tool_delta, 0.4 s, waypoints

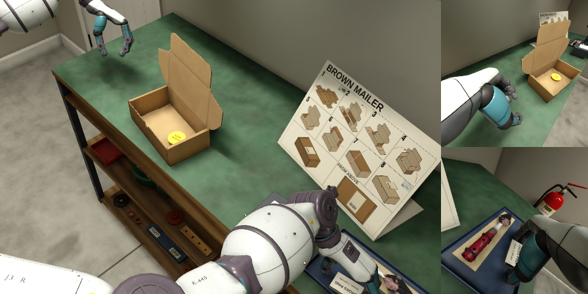R 296 1002 488, 1 100 -1, 78 -2 -62, 82, tips 21 5 153, 30 107 154, 6 108 154. L -367 869 1254, -3 85 -52, -96 -18 -23, 37, tips 21 -29 153, 30 -87 154, 6 -87 154. Base. Camera 1866, -1 73 68, 100 1 0

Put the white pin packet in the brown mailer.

R500501502499500500483t500509500i500491500m500492500 L500499500500500500499t500500500i500500500m500500500 B500500500
